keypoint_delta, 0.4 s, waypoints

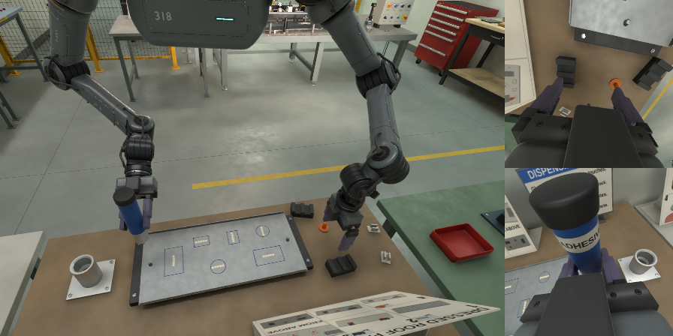R -270 570 415, 12 46 -88, -99 0 -13, 44. L 279 650 470, 0 100 -1, -23 1 97, 94. Base. Camera 758, 3 66 75, 100 -5 0

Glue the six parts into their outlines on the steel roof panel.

R435482464443498486461498513 L500500500 B500500500
